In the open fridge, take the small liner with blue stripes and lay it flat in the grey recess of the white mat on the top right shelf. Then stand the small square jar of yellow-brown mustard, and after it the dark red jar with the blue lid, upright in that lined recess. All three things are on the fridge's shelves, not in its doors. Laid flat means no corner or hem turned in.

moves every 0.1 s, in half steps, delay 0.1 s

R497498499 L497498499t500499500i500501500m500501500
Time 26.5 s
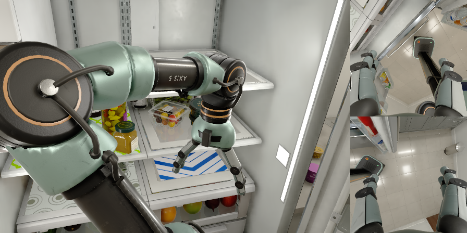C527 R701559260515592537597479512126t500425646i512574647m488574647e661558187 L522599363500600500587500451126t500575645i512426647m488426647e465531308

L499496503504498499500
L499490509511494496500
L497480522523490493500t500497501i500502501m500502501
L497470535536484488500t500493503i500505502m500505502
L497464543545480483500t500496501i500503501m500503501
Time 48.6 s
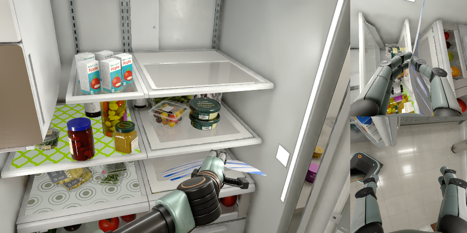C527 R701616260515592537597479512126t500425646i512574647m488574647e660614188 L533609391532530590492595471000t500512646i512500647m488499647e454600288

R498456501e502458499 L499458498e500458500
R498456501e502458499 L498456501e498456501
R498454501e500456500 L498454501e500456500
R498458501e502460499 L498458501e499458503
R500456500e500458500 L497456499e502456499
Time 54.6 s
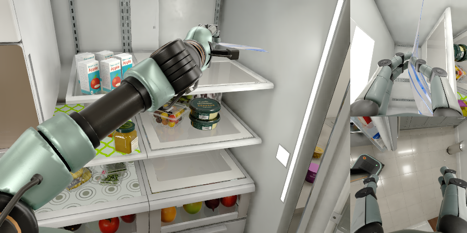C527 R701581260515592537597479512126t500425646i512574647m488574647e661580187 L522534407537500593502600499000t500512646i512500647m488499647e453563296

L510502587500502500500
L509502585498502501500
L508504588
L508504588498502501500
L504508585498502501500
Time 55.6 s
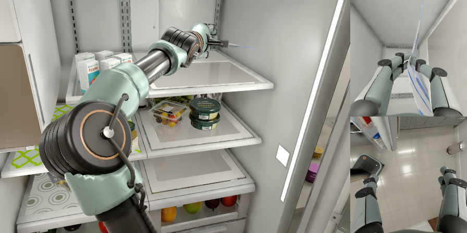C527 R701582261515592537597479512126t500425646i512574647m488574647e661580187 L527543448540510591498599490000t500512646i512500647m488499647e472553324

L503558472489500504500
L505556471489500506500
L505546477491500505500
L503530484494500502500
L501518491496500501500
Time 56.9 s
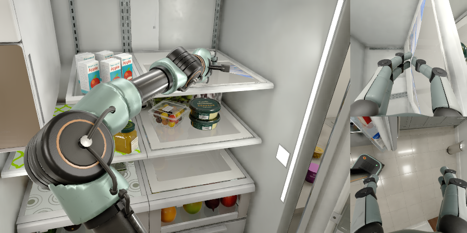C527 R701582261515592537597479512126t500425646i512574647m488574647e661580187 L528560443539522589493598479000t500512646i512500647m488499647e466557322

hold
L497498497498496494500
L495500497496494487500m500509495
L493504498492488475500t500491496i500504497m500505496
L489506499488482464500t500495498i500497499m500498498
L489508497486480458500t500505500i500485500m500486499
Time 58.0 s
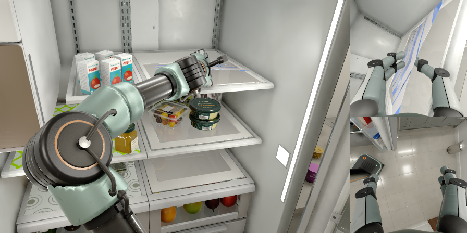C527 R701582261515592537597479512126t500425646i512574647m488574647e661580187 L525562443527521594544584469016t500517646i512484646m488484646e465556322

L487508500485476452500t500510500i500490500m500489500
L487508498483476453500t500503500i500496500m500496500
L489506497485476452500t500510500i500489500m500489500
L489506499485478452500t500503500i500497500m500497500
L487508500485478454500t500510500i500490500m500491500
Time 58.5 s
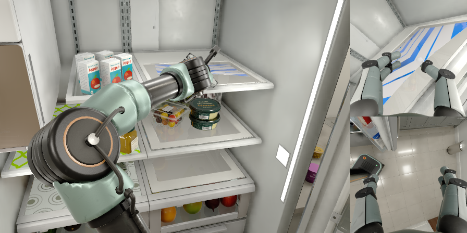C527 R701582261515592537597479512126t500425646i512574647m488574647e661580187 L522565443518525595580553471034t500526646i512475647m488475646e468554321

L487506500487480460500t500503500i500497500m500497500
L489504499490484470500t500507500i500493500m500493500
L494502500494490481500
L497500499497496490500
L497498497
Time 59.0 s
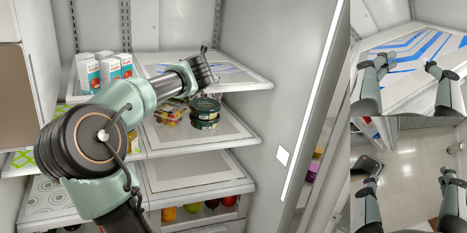C527 R701582261515592537597479512126t500425646i512574647m488574647e661580187 L520567444512530595595523481052t500535646i512466647m488466646e471553321

hold
hold
L499500496498498494500t500504500i500496500m500496500
L499502496498494486500
L501506496494492477500t500512500i500488500m500488500
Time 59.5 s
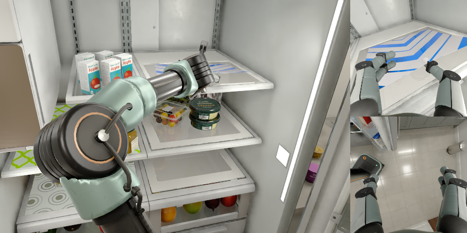C527 R701582261515592537597479512126t500425646i512574647m488574647e661580187 L520567444512531594596520481056t500538646i512464647m488464646e471553321

L501506496493492473500t500503500i500496500m500496500
L502504493494498481500t500509500i500490500m500490500
L503500491495508491500t500515500i500486500m500483500
L503500491494514496500t500517499i500486500m500481499
L501500491493516498500t500511499m500483498
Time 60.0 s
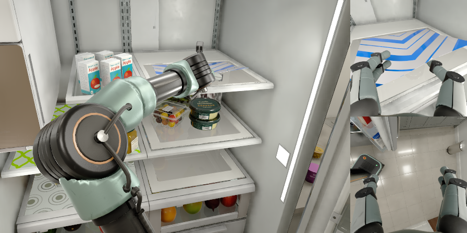C527 R701582260515592537597479512126t500425646i512574647m488574647e661580187 L521568443515534593598504483082t500550646i512451647m488451647e470553321

L502500493494516500500t500503499m500490498
L504500492496516499500t500499500
L504498492495514497500m500498500
L504498492493514498500m500502501
L504498492493514498500m500504501
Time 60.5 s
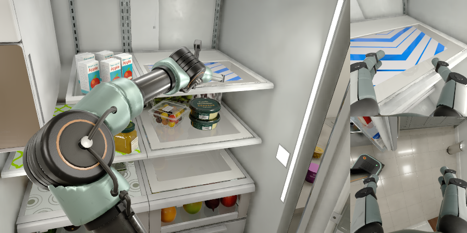C527 R701582260515592537597479512126t500425646i512574647m488574647e661580187 L522568441527538588595502470104t500559645i512442647m488433645e466556321

L504498492496512499500m500506501
L503500495497508499500m500507501
Lm500507501
Lm500506501
Lm500506501
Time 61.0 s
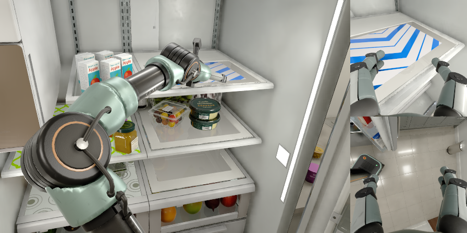C527 R701582260515592537597479512126t500425646i512574647m488574647e661580187 L524568439535541584592500462102t500559645i512442647m488439646e465557322

Lm500505501
Lm500504501
Lm500503501
hold
L499492498
L499480496t500499500i500501500
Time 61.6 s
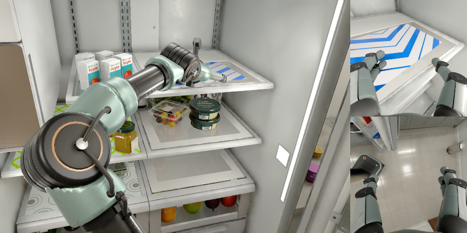C527 R701582260515592537597479512126t500425646i512574647m488574647e661580187 L524568439535541584592500462099t500559645i512442647m488444647e465557321

L495466485502494499500m500499500
L488458468502488499500t500498500m500500499
L481468454502482499500t500497500i500502500m500501499
L471488450502478499500t500499500i500501500m500500499
L468506454502476499500t500498500i500502500m500501500
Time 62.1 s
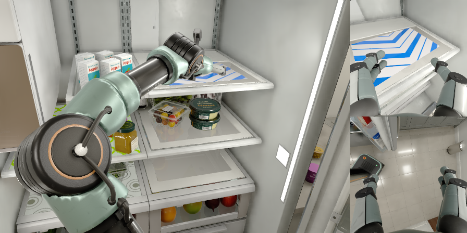C527 R701582260515592537597479512126t500425646i512574647m488574647e661580187 L521561433527540588596500470095t500557645i512444647m488445646e466554316

L467512458502474499500t500501500i500501500m500502500
L459518444502466499500t500499500
L449524426502456499500t500495501i500504501m500505501
L440538419504446499500t500495500i500505500m500503500
L437554428504442501500
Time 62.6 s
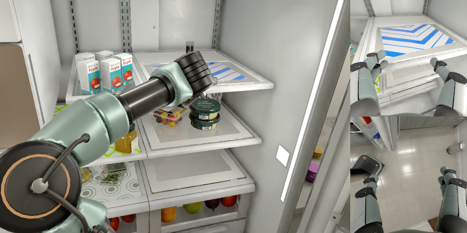C527 R701582261515592537597479512126t500425646i512574647m488574647e661580187 L510566418500538593600500500090t500554646i512446647m488448647e460557306

L439576448503442501500t500499500i500500499m500502500
L443590468503444501500t500503500i500500499m500501500
L444598478501444502500t500501500i500501500m500502500
L443600481501444502500t500495500i500506500m500505500
L447600492503444501500t500498500i500501500m500499500
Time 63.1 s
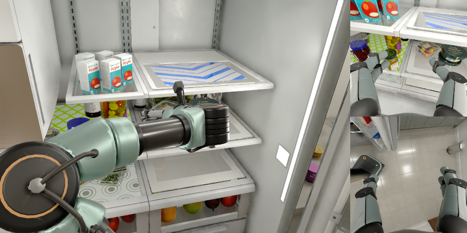C527 R701581260515592537597479512126t500425646i512574647m488574647e661580187 L494586407455534583588500548086t500553646i512449646m488451647e459558307

L453600509503444503500
L459598528501448504500i500498500
L468586544499454503500
L478566541501464502500
L486542528501476502500
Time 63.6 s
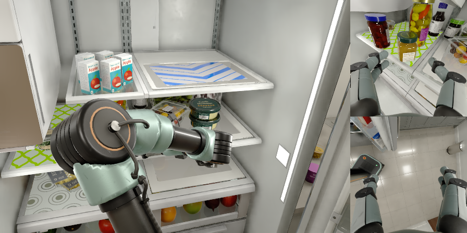C527 R701582261515592537597479512126t500425646i512574647m488574647e661580187 L483610413423531556559500581085t500552646i512450646m488450647e472556331

L490520509500488500500
hold
hold
hold
hold
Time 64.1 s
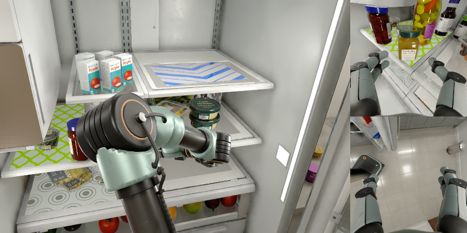C527 R701581260515592537597479512126t500425646i512574647m488574647e661580187 L481613415419531550552500585085t500552646i512450646m488450647e479556338

hold
L498500501
L498500501
hold
hold
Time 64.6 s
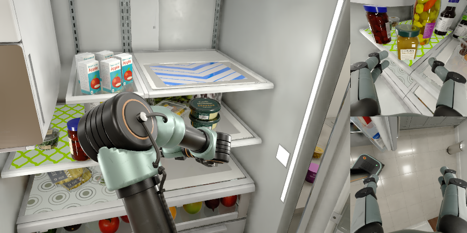C527 R701582260515592537597479512126t500425646i512574647m488574647e661580187 L482614415419531550552500585085t500552646i512450646m488450647e479556338

hold
L489500504t500499500m500501500
L478500509t500498500i500501500
L461500517
L451500522t500500499
L445502524t500497500i500503500m500503500
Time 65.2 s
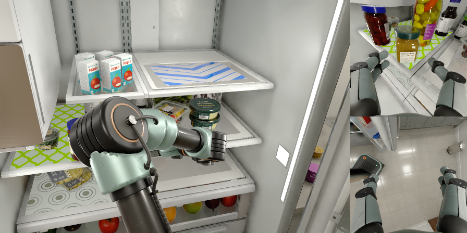C527 R701582260515592537597479512126t500425646i512574647m488574647e661580187 L478614417419531550552500585083t500550646i512450646m488450647e474560339

L447502524t500498500i500502500m500502500
L458500520t500497500i500503500m500503500
L471500514t500499500i500501500m500501500
L487498504t500498500i500504500m500503500
Lt500501500i500499500m500499500
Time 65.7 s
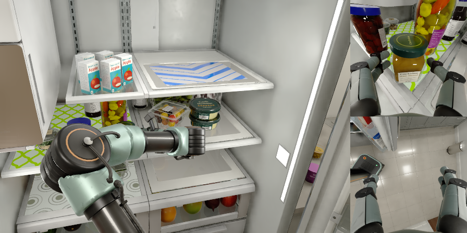C527 R701581261515592537597479512126t500425646i512574647m488574647e661580187 L467615423419531550552500585078t500548645i512453646m488453647e459574341

Li500499500m500499500
Lm500499500
hold
hold
L497498497
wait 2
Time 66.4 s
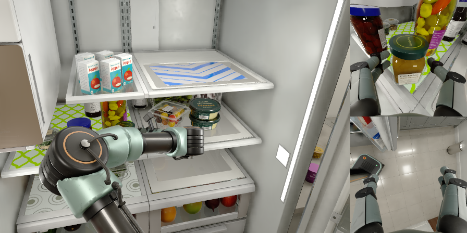C527 R701582261515592537597479512126t500425646i512574647m488574647e661580187 L466615424419531550552500585079t500548645i512453646m488453647e458575341

L499498496
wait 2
Lt500495500i500505500m500505500
hold
Li500505500m500505500
Lt500497500i500505500m500505500
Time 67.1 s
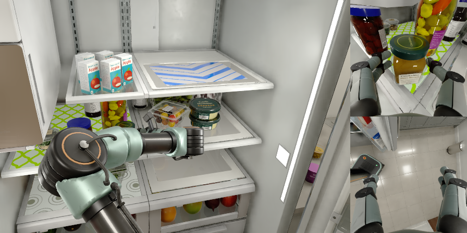C527 R701582261515592537597479512126t500425646i512574647m488574647e661580187 L466614423419531550552500585071t500545645i512456646m488456647e458576341

Lt500496500i500505500m500505500
Lt500496500i500505500m500505500
Lt500495500i500505500m500505500
Lt500495500i500500501m500505500
Lt500495500i500499500m500505500
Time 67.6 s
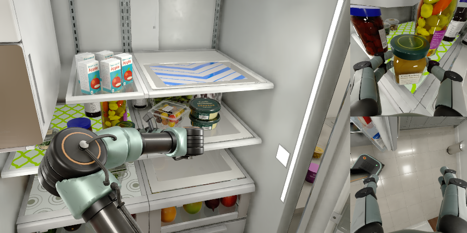C527 R701581261515592537597479512126t500425646i512574647m488574647e661580187 L466614423419531550552500585060t500539645i512461647m488462647e458576341

Lt500499500m500501500
Lt500491499i500509499m500508499
Lt500480495i500517497m500516497
Lt500472492i500523496m500523495
Li500519496
Lt500473492i500521496m500526494
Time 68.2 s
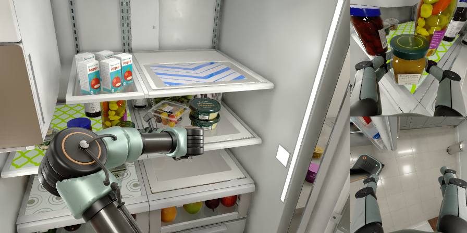C527 R701582261515592537597479512126t500425646i512574647m488574647e661580187 L466615423419531550552500585052t500534645i512465646m488464647e458576341

hold
hold
L504490494
L511480490
L527474481
L543476469
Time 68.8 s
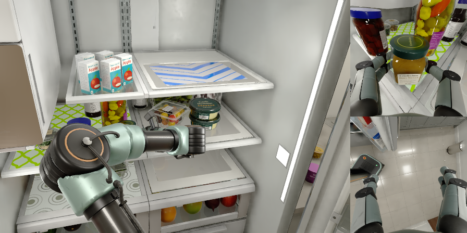C527 R701581261515592537597479512126t500425646i512574647m488574647e661580187 L468613423419531550552500585052t500534645i512466646m488465647e460573341

L559470456500512500500
L566464449500526500500t500473492m500526493
L564456445502540499500
L557450448501548497500
L551450450499552498500
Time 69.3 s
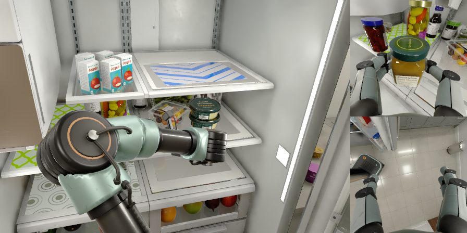C527 R701582261515592537597479512126t500425646i512574647m488574647e661580187 L484605412431530565569500573050t500533645i512467646m488466647e464561331

L545454458500548500500
L534464470500538500500
L524474482501524502500
L512488492500512500500
hold
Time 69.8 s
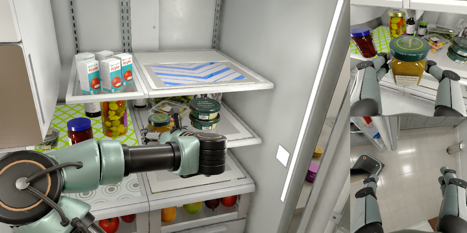C527 R701581260515592537597479512126t500425646i512574647m488574647e661580187 L493596404455531584588500547050t500533645i512467646m488466647e450571319

L501496497
hold
hold
L502486499500506500500
L509472503500514500500
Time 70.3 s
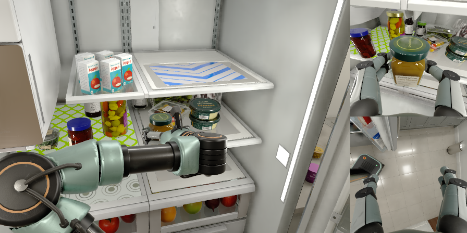C527 R701581261515592537597479512126t500425646i512574647m488574647e661580187 L494596404456531584589500546050t500533645i512467646m488466647e449571318

L520448508500526500500
L529426512500538500500
L536408514500548500500
L541400516500554500500
L544396517502558499500
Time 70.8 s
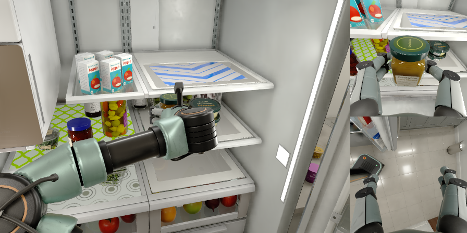C527 R701581261515592537597479512126t500425646i512574647m488574647e661580187 L501580408483532593598500518050t500533645i512467646m488466647e445575312

L545396521502558499500
L544402532502556499500
L541412548502550499500
L535442575502538499500
L526472599502526499500
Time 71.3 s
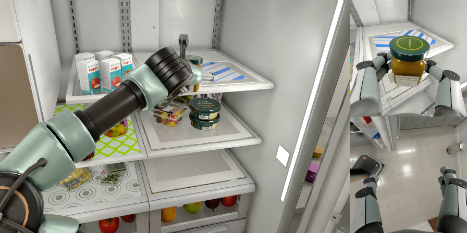C527 R701581260515592537597479512126t500425646i512574647m488574647e661580187 L513556417527531591596500471050t500533645i512467646m488466647e449568306

L519496611499518498500
L517502616499516498500
L518504612502512499500
L516504602502510499500
L513502584502510499500
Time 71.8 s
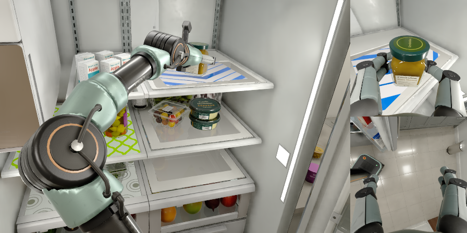C527 R701581261515592537597479512126t500425646i512574647m488574647e661580187 L519556445540531586591500458050t500533645i512467646m488466647e463558322

L509502566500508500500
L507500554500506500500
L506500551502506499500
L507500554502506499500
L508502556500506500500
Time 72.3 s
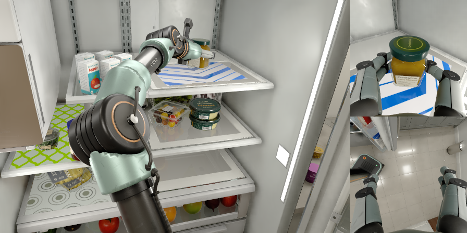C527 R701581261515592537597479512126t500425646i512574647m488574647e661580187 L522557462546531583587500451050t500533645i512467646m488466647e477556336

L509504546500504500500
L507506527
L502508512502502499500
L499508504
L498512501
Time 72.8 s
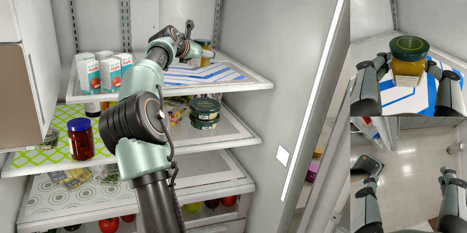C527 R701582261515592537597479512126t500425646i512574647m488574647e661580187 L524559471549531582586500448050t500533645i512467646m488466647e485559346

L500514500
L500510500
hold
hold
hold
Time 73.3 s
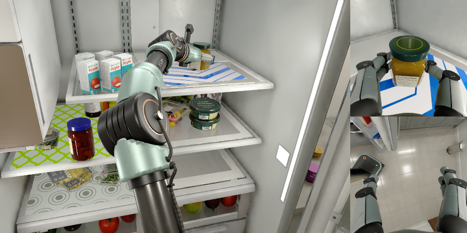C527 R701582261515592537597479512126t500425646i512574647m488574647e661580187 L524562472549531582586500449050t500533645i512467646m488466647e484560347

L499498496t500484496i500512498m500516496
Lt500497500i500502500m500503500
Lt500501500i500499500m500499500
Lt500502500i500497500m500498500
L499498496t500503500i500496500m500497500
Lt500506500i500494500m500494500
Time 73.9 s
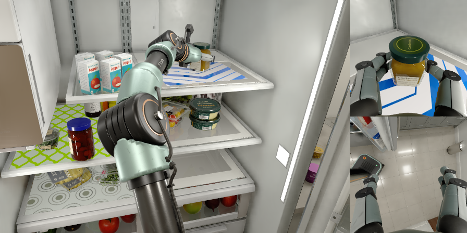C527 R701581261515592537597479512126t500425646i512574647m488574647e661580187 L524562472549531582586500449054t500535645i512465646m488463647e484560347

Lt500515500i500486500m500486499
Lt500515500i500486500
hold
Lt500505500i500495500m500496500
hold
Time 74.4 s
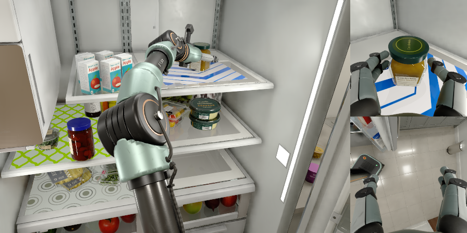C527 R701582261515592537597479512126t500425646i512574647m488574647e661580187 L524562472549531582586500449083t500551645i512450646m488450646e484560347

hold
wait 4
L494498487
L486496475m500501500
L473494456
L463492438t500499500i500501500
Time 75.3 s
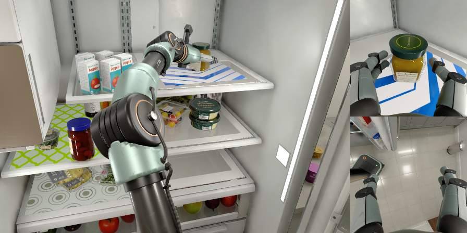C527 R701582261515592537597479512126t500425646i512574647m488574647e661580187 L522562469549531582586500449086t500552645i512449647m488449647e482559345

L457492426499496498500
L456492422497492499500t500500501i500500501
L466496433498488501500t500501500i500499500
L476498445497482503500m500499500
L482500451497478503500
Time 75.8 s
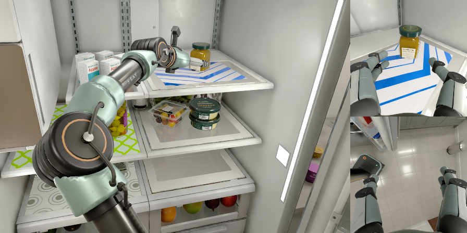C527 R701581260515592537597479512126t500425646i512574647m488574647e661580187 L513561452544531584589500454086t500552646i512449647m488449647e464562331

L481498449498476501500t500501500i500499500
L479498448498476501500m500499500
L477496449498476501500t500501500i500499500m500498500
L477496449498474501500
L476498447498472501500t500502500i500498500m500498500
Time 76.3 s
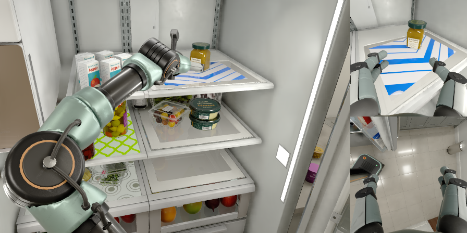C527 R701581261515592537597479512126t500425646i512574647m488574647e661580187 L507561440525533591596500474089t500554645i512448647m488448647e456564321

L469502432496464501500
L459506419496454499500t500501500
L451510415497448499500
L449516420497446499500
L448522424496446499500
